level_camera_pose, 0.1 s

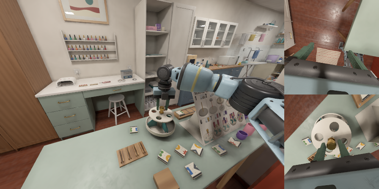R 116 313 461, 0 100 0, 100 0 -4, 39. L -477 305 -52, -1 100 1, 93 0 37, 110. Base. Camera 474, 0 44 90, 100 0 0
R529578365500600500600500496039 L381576237499600501593500537110 B500500500

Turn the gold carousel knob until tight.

R529578365500600500591500540039
